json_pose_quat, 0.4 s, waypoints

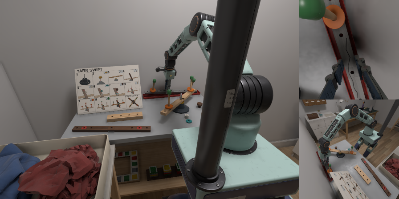R 733 22 59, 27 0 -96, 96 -1 27, 33. Base. Camera -299 287 487, 89 -11 -44, -14 -99 -3
{"arm": {"position": [0.733, 0.022, 0.059], "rotation": [0.096, 0.705, 0.695, 0.100], "gripper": 0.033}, "base": [0.000, 0.000, 0.000]}

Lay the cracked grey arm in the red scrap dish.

{"arm": {"position": [0.740, 0.025, 0.055], "rotation": [0.111, 0.703, 0.697, 0.086], "gripper": 0.000}}
